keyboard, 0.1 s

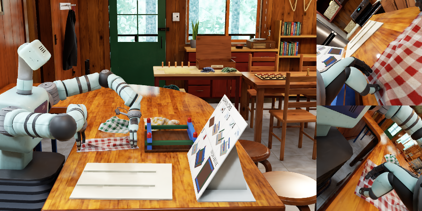R -344 607 1677, 0 100 0, 0 0 100, 28, tips 14 20 104, 19 59 106, 3 62 105. L -116 613 1728, -1 100 1, -14 -1 99, 35, tips 13 -15 104, 18 -63 105, 3 -62 105. Base. Camera 1626, 0 24 97, 100 0 0

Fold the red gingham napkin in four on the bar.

R> s2 z2 L> s1 z6
